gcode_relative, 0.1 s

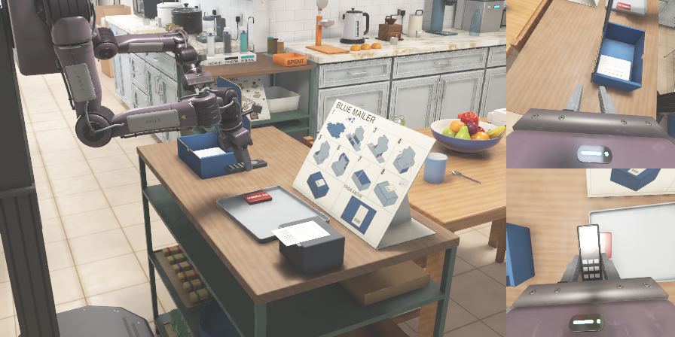R 503 -296 970, 31 2 -95, 6 -100 0, 39. L 580 201 1020, 12 -65 -75, -98 -19 0, 30. Base. Camera -98 -1612 1545, 40 84 -38, 90 -43 -1

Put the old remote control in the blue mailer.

T1 G91 G1 X-2.3 Y22.6 Z1.1 A0.1 B-0.1 C-0.5 S32.4
